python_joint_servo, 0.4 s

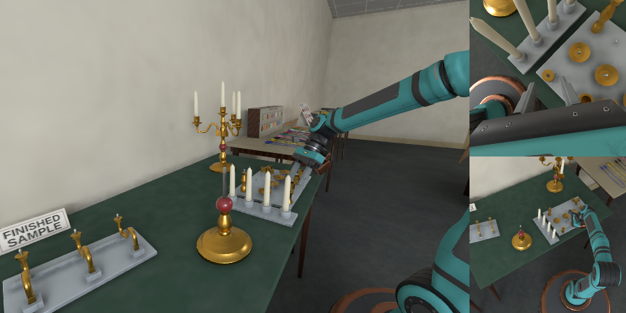R joints 10 -13 128 33 68 76, 504 34 100, 9 49 -86, 98 -18 0, 46. Base. Camera 35 679 411, 77 -58 -28, -60 -80 1
arm.servo_j([0.179, -0.221, 2.237, 0.573, 1.187, 1.333])
arm.gripper.move(0.046)
base.move(0.000, 0.000, 0.000)

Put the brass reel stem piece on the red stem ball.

arm.servo_j([0.149, -0.203, 2.269, 0.589, 1.131, 1.328])
